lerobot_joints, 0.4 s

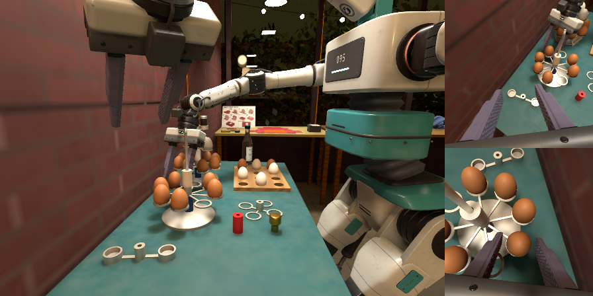R joints 85 8 -106 51 -72 51 -25, 636 12 90, 20 38 -91, 89 -46 0, 59. L joints 88 61 -73 66 -61 76 -54, 608 347 316, 38 -60 -71, -84 -54 0, 59. Torso joints 292. Base. Camera 483 698 339, 1 -98 -21, -100 0 -1
{"right_j1.pos": 85.3, "right_j2.pos": 7.9, "right_j3.pos": -106.0, "right_j4.pos": 50.6, "right_j5.pos": -72.0, "right_j6.pos": 51.0, "right_j7.pos": -25.4, "right_grip.pos": 46, "left_j1.pos": 87.9, "left_j2.pos": 61.0, "left_j3.pos": -73.3, "left_j4.pos": 66.2, "left_j5.pos": -61.2, "left_j6.pos": 75.6, "left_j7.pos": -53.6, "left_grip.pos": 46, "t1.pos": 291.7, "forward.pos": 0.0, "left.pos": 0.0, "turn_left.pos": 0.0}

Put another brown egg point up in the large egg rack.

{"right_j1.pos": 86.4, "right_j2.pos": 8.4, "right_j3.pos": -105.8, "right_j4.pos": 51.6, "right_j5.pos": -72.0, "right_j6.pos": 51.7, "right_j7.pos": -24.7, "right_grip.pos": 46, "left_j1.pos": 87.9, "left_j2.pos": 61.1, "left_j3.pos": -73.3, "left_j4.pos": 66.3, "left_j5.pos": -61.2, "left_j6.pos": 75.6, "left_j7.pos": -53.6, "left_grip.pos": 46, "t1.pos": 291.7, "forward.pos": -0.1, "left.pos": 0.0, "turn_left.pos": 0.0}
